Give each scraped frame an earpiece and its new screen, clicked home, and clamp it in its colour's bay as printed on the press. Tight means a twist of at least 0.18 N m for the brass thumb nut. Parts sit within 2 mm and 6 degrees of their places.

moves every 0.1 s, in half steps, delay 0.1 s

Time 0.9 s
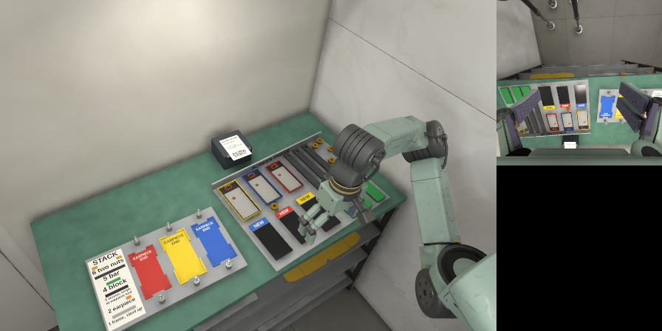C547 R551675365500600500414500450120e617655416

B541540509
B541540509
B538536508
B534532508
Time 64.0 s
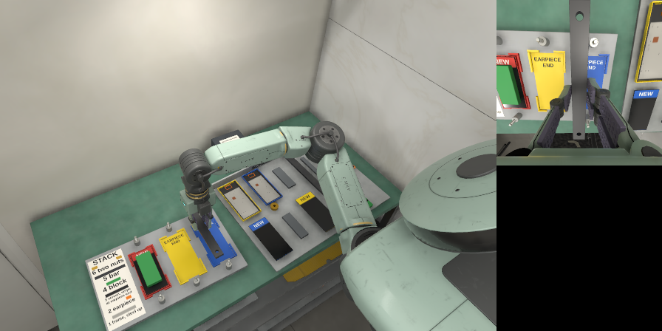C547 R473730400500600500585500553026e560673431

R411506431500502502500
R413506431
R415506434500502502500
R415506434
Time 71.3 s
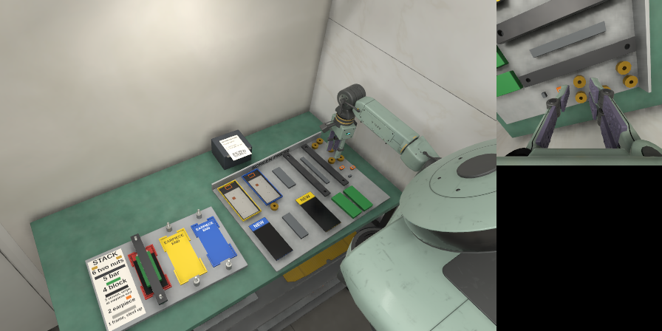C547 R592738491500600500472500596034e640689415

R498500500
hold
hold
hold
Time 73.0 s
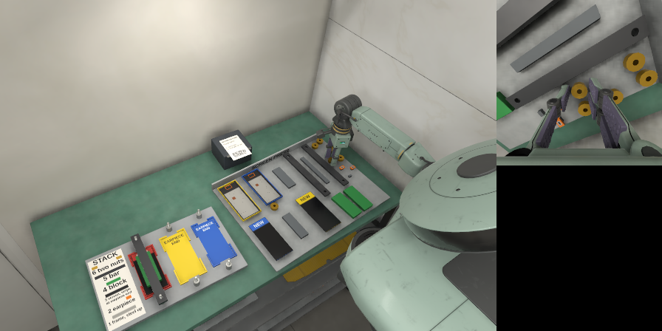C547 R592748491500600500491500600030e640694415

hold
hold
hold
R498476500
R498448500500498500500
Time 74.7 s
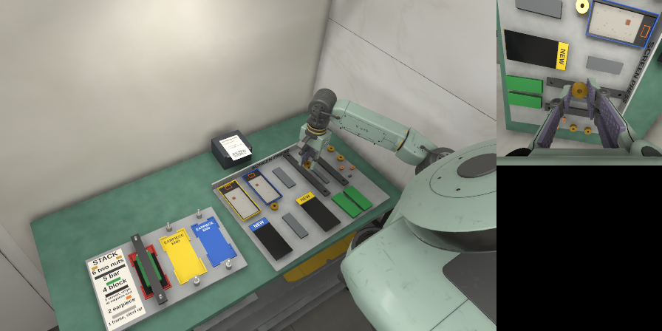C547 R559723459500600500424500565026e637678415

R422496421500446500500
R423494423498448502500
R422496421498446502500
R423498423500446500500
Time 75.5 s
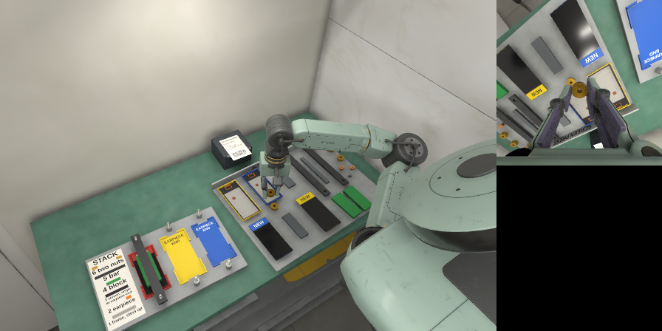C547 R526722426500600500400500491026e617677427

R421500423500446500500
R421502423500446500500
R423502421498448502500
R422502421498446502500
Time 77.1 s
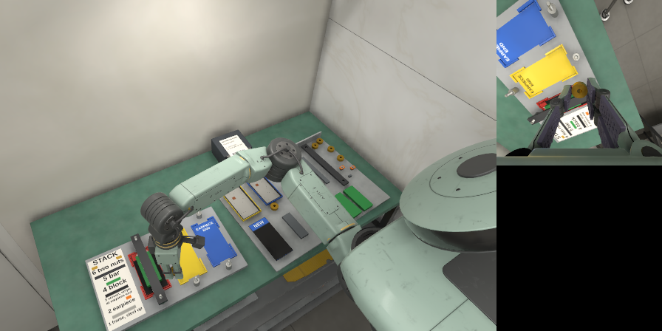C547 R460725360500600500509500400026e530679420

R448514447500464500500
R470522471500480500500
R490518492500492502500
hold
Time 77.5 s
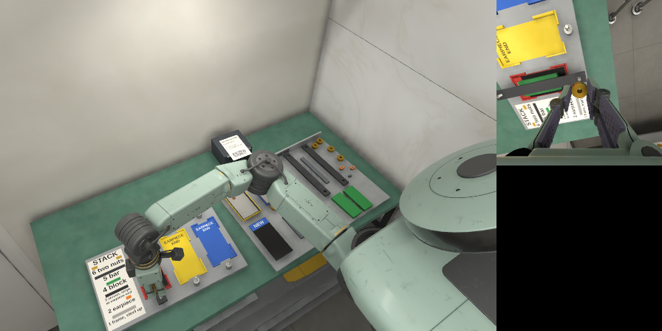C547 R451728351501600500531500405026e518681410

R500500502
hold
hold
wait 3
R504516501
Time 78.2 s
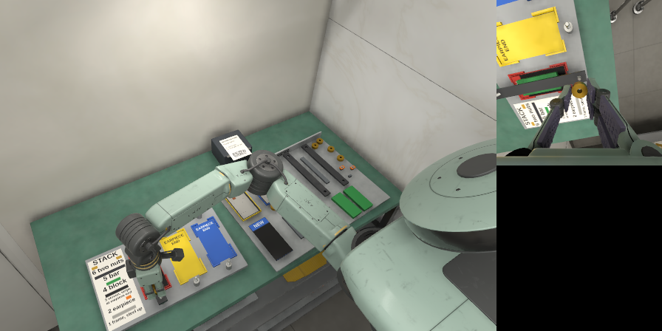C547 R451729351500600500531500405026e518682410

R507530504
R507536504
R503532503
R500524500
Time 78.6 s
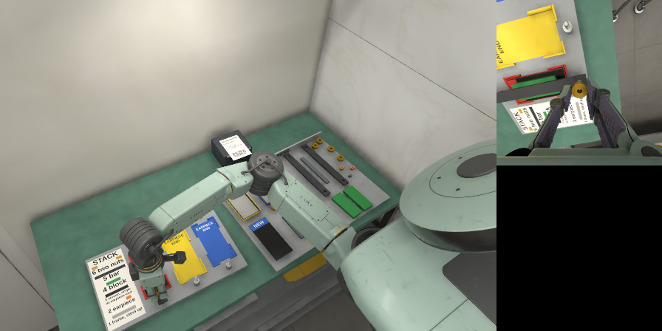C547 R452734351500600500531500405026e518685411

R500516500
R500512500
R500512500
R500508500
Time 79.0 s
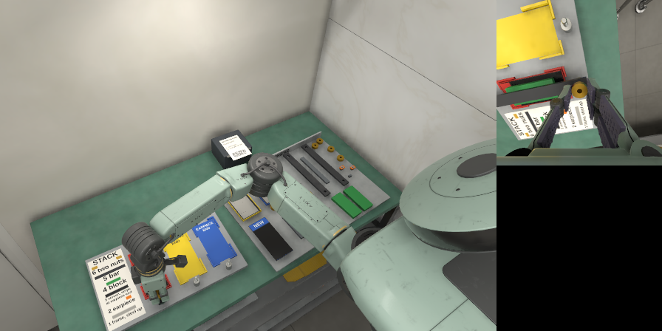C547 R452738351500600500531500405026e518687412

hold
hold
R500502502500546500500
R500502502500592500500
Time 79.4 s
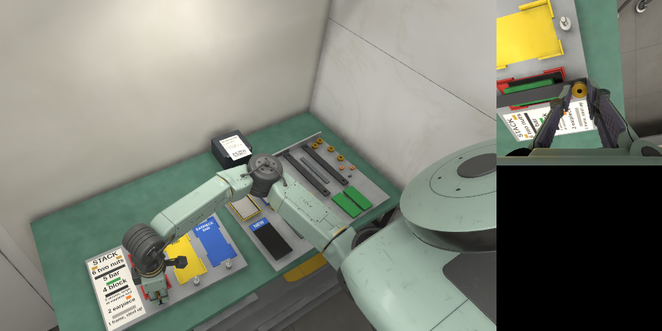C547 R452739351500600500529500404026e518687412

R500502502500614500500
R500502502500614500500
R500502502500616500500
R502502500500616500500
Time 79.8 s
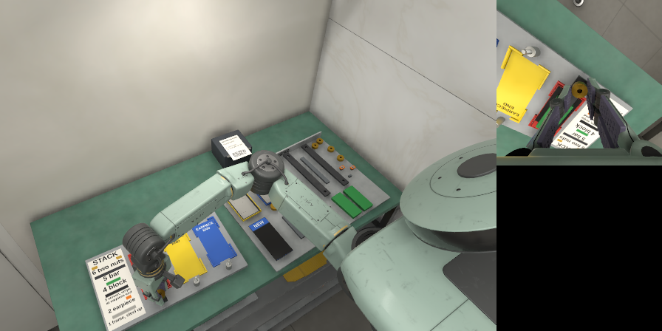C547 R452739351500600500450500413026e519684412

R502502500500614500500
R500502500500614500500
R500502500500614500500
R500502500500616500500
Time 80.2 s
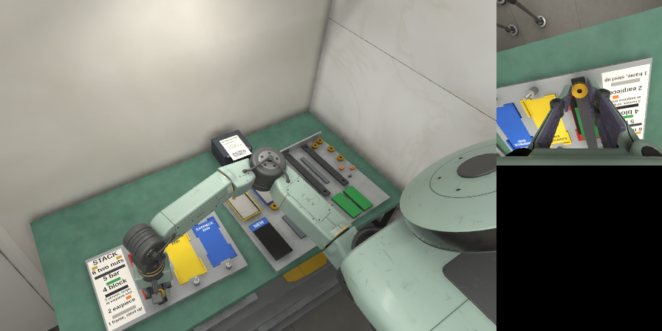C547 R452739351500600500402500479026e520680411

R500502500500614500500
R500502500500618500500e506470493
R500502500500616500500
R500502500500616500500
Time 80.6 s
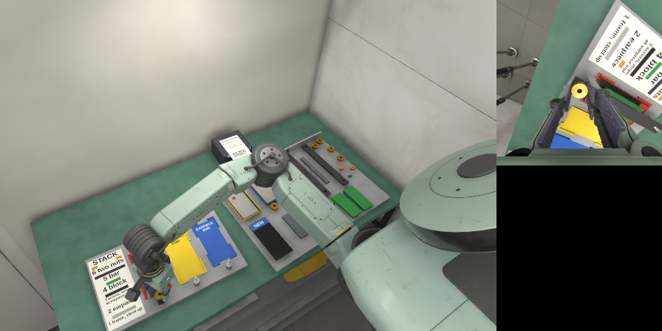C547 R452739351500600500419500558026e521675410

R500502500500614500500e501490496
R500502500500616500500e498502500
R500502500500616500500
R500502500500616500500e498502500
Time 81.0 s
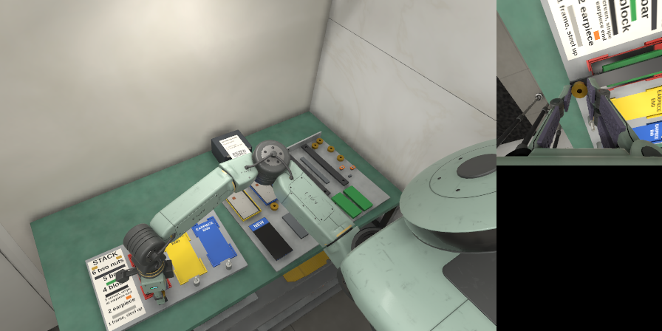C547 R452739351500600500487500599026e521672410

R500502500500616498500e498508502
R500502500498616500500
R500502500500614500500e498498498
R500502500500614498500e498506500
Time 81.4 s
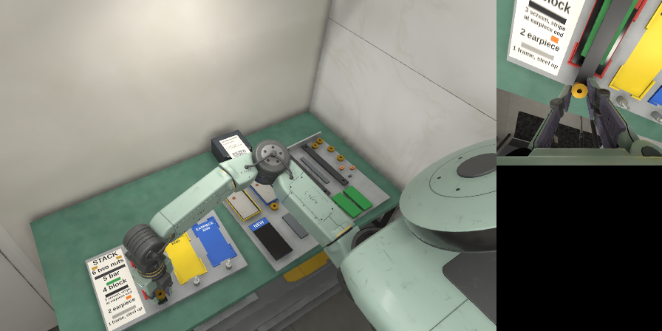C547 R452739351500600500565501576026e521671409

R500502502500616498500
R500502502500614500500e500500500
R500502502500614500500e499508504
R500502502500608500507
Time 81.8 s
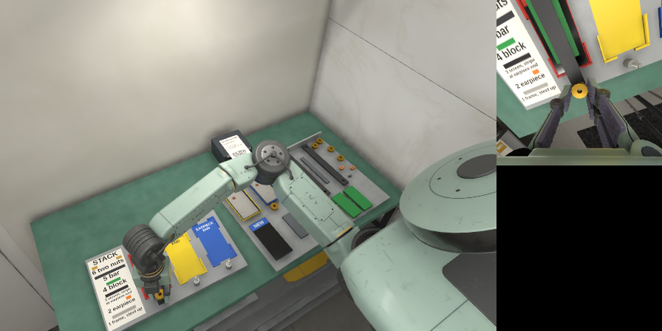C547 R452739351500600500600500503026e521671409

R500502502500572500500
R500502500500520500500
R500502502500460500500
R500502502500412500500
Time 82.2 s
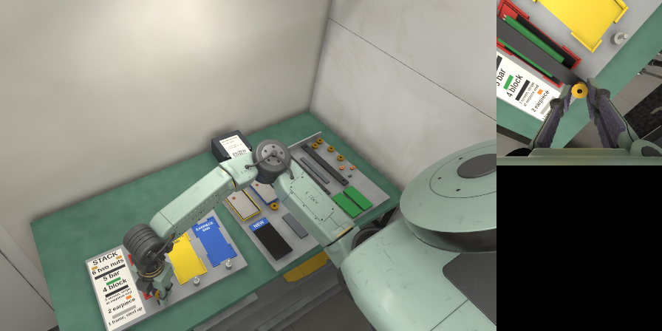C547 R452739351500600500594500467026e521670409

R500500500500390500500
R500498498500384500500
R500500498502386500500
R500500500502384500500e493530505
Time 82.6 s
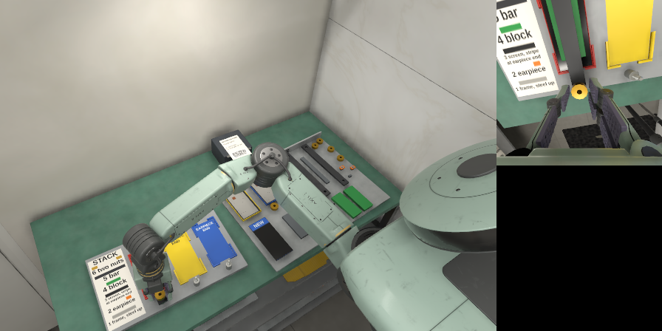C547 R452739351500600500590500543033e521675410

R500502500500386500500
R500502500500386500500
R500500500500386500500
R502500498500384500500
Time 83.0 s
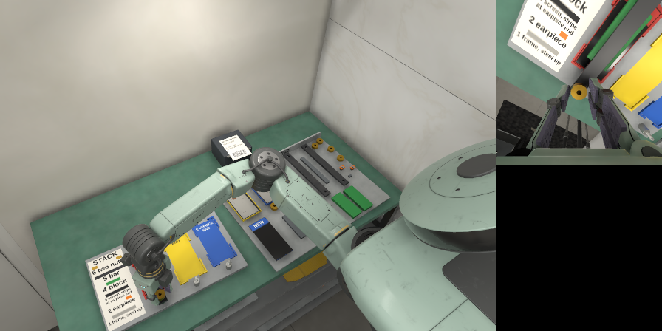C547 R452739351500600500529500596033e520680411

R500500500500384500500
R500500500500386500500
R500500500500386500500
R502500500500384500500
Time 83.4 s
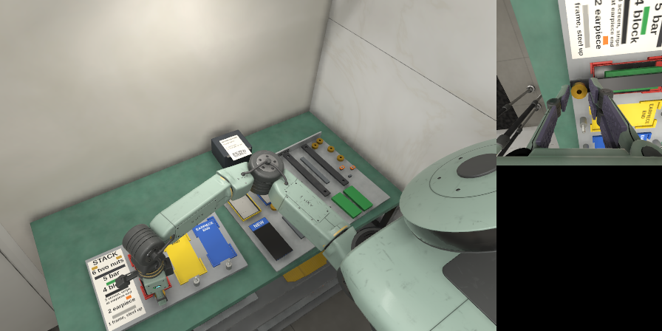C547 R452739351500600500449500586033e519684412

R502500500500386500500
R500502500500386500500
R500502500500386500500
R500500502500386500500
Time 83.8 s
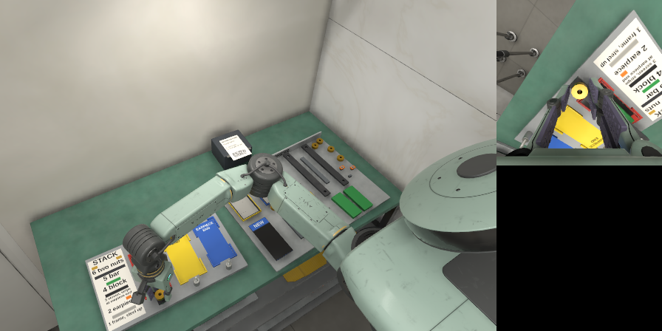C547 R452740351500600500402500519033e518687412

R500500502500386502500
R500500500500384502500e498522502
R500500500502384500500
R500500500502384500500
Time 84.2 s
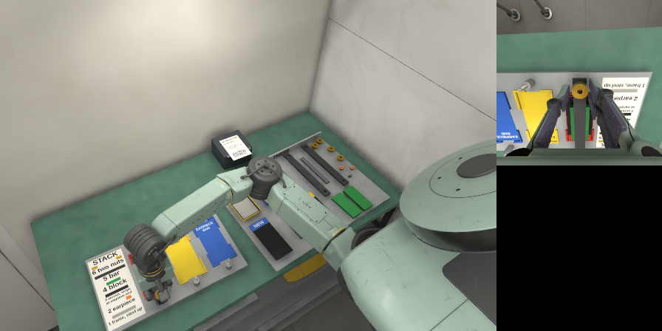C547 R452739351500600500420500441033e518690412

R500502502500386500500
R500502500500384500500
R498500500500386500500
R498500498500392500491
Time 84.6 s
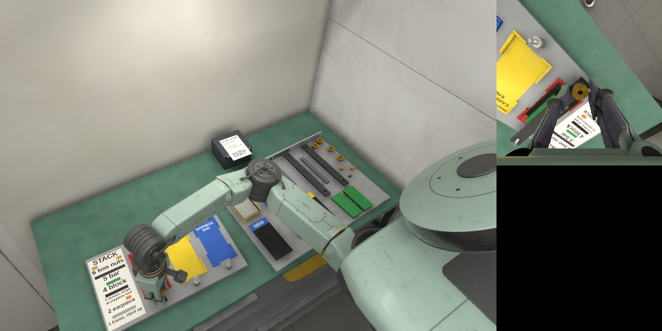C547 R452740351500600500489500401033e518692412

R500500500500428500500
R500500500500468500500
hold
R500500500
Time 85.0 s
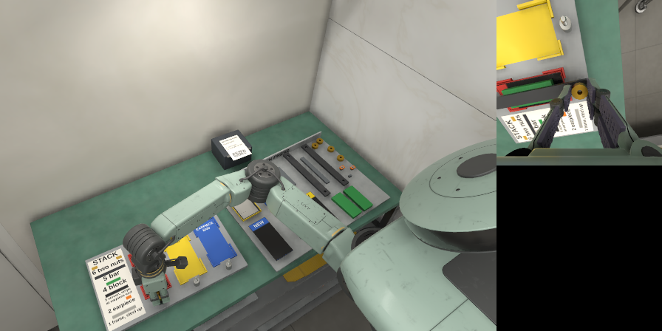C547 R452740351500600500532500405026e518693412

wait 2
R500500500500546500500
R500500500500594500500
R500500500500614500500e500498500
R500500500500616500500
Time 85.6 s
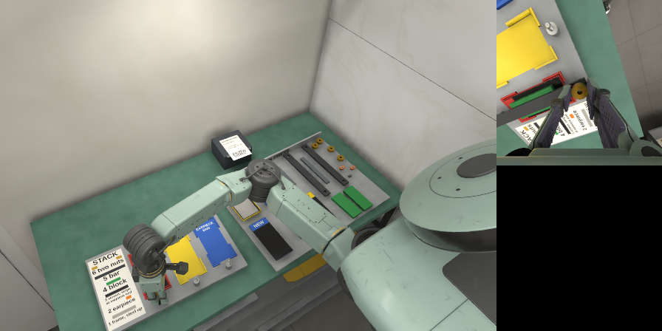C547 R452740351500600500500500400026e518692412

R500500500500616500500
R500500500500616500500
R500500500500616500500
R500500500500614500500
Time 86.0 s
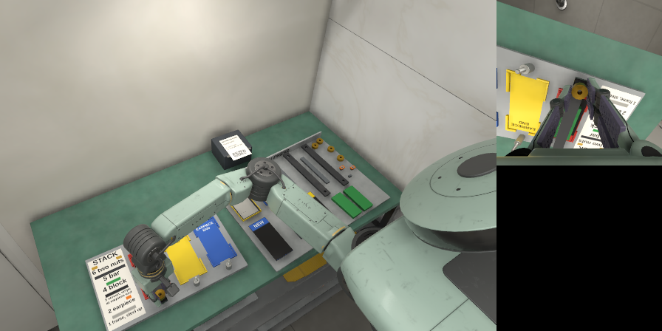C547 R452740351500600500426500433026e518691412

R500500500500616500500
R500500500500616500500
R500500500500618500500
R500500500500616500500
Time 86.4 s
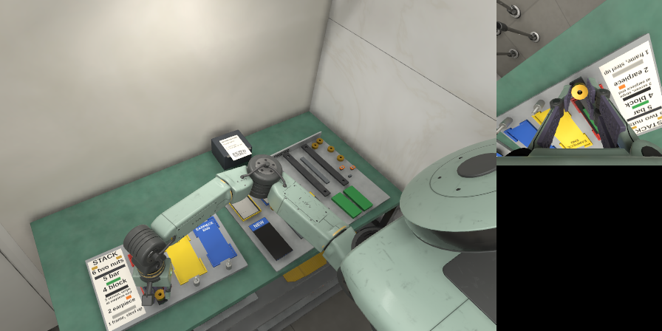C547 R452740351500600500400500509026e518688412

R500500500500616500500e500492498
R500500500500614500500
R500500500500616500500
R500500500500616500500
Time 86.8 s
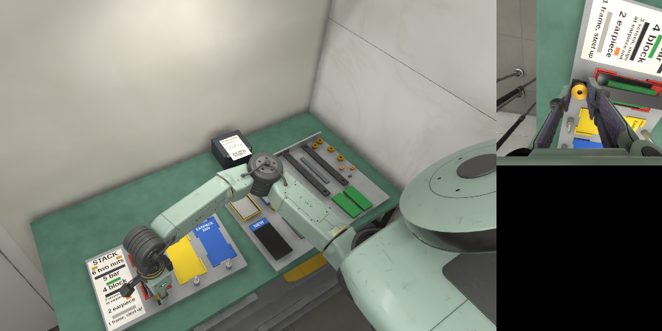C547 R452740351500600500440500580026e519686412

R500500502498616500500
R500500502498616500500
R500500502500616500500
R500500502500616498500
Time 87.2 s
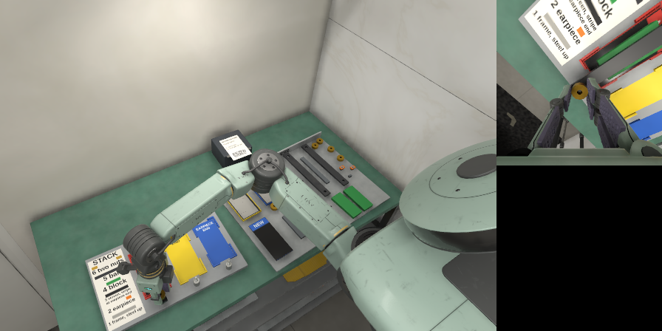C547 R452740351500600499519501598026e519682412

R500500502500616498500
R500500502500616498500e503482497
R500500502502614500500
R500500502502614500500
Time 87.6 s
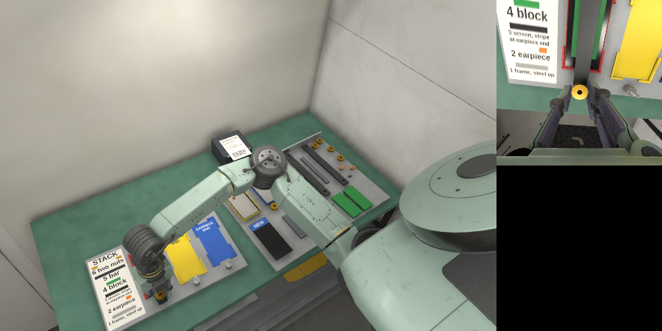C547 R452740351500600499586500552026e520678411

R500500502500614500500
R500500502500608500507
R500500500500570500500
R500500500500520500500
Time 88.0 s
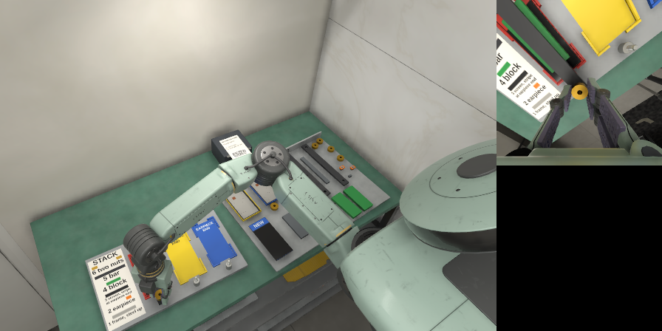C547 R452740351500600500596500473026e521672410

R500500500500460500500
R500500500500412500500
R500500498500388500500e492532506
R500500498502388500500
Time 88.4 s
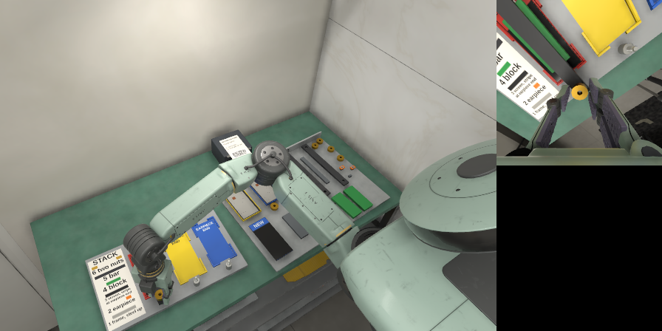C547 R452740351500600500600500493033e521673410

R500500500502386500500
R500500500500384500500
R500500500500382500500
R500500498500384500500
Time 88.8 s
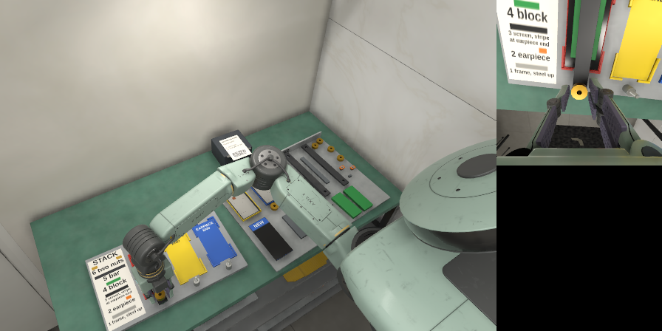C547 R452740351500600500573500569033e520679411

R500500498500384500500
R500502500500386500500
R500500500500384500500
R502500500500384500500
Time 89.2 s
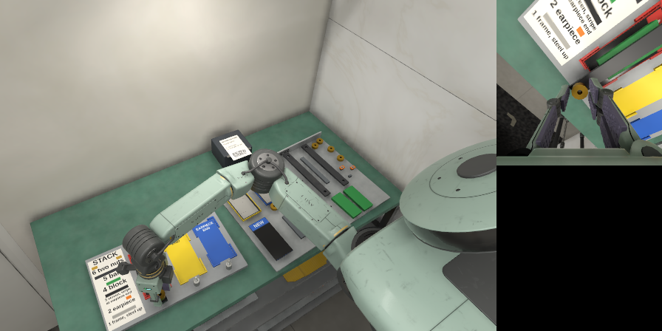C547 R452740351500600500499500600033e519683412

R502500500500386500500
R500500502500388502500e499520504
R500500502500384502500
R502502500502382500500
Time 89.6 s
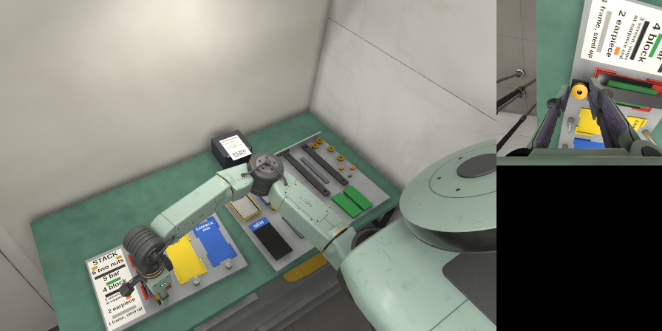C547 R452740351500600500426500567033e519686412

R500500500502384500500
R500500500500386500500
R500500502500384500500
R500500500500384500500
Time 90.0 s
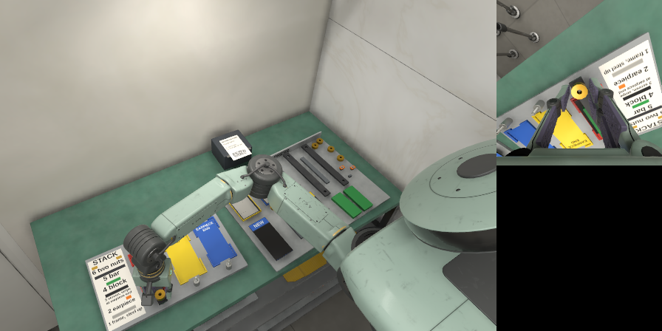C547 R452740351500600500401500489033e518689412

R500500500500384500500e496518499
R500500500500386500500
R500500500502384500500
R498500500502386500500
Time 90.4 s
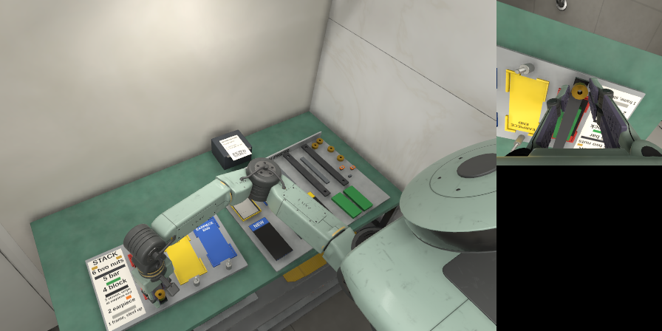C547 R452740351500600500442500419033e518692412

R498500500500386500500
R500500500500394500491
R500500500500428500500
R500500500500472500500
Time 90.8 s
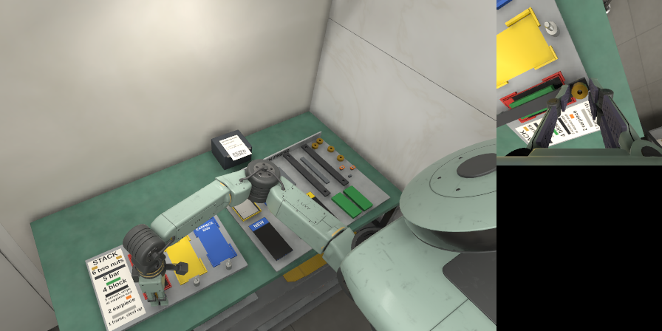C547 R452740351500600500520500402033e518693412

hold
hold
hold
hold
R500500502500546500500
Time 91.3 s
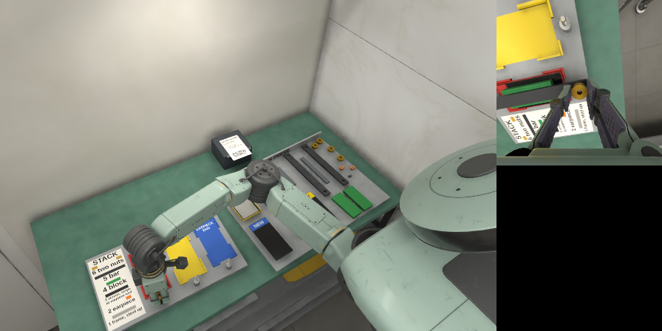C547 R452740351500600500532500405026e518693412

R500500502500594500500e500500500
R500500500500614500500
R500500500500618500500
R500500500500618500500
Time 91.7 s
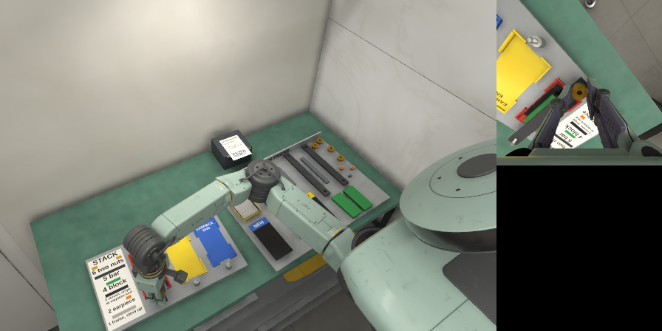C547 R452740351500600500471500404026e518693412

R500500502500618500500
R500500502500616500500
R500500502500614500500
R500500502500616500500
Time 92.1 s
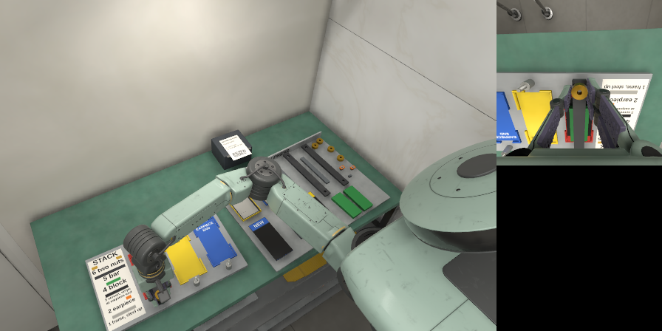C547 R452740351500600500409500458026e518690412

R500500502500616500500
R500500502500616500500e502492500
R500500502500614500500
R500500500500616500500
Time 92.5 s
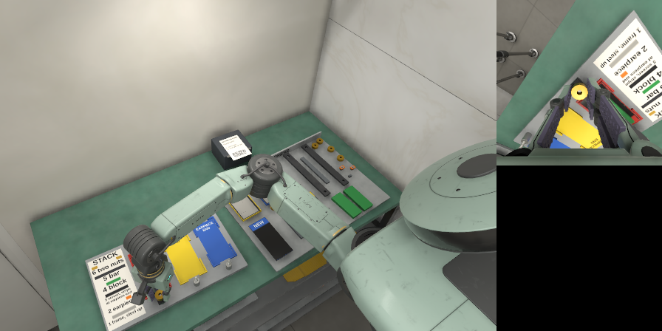C547 R452740351500600500408500540026e518688412

R500500500500614498500
R500500500500616498500
R500500500500616500500
R502500500500616500500
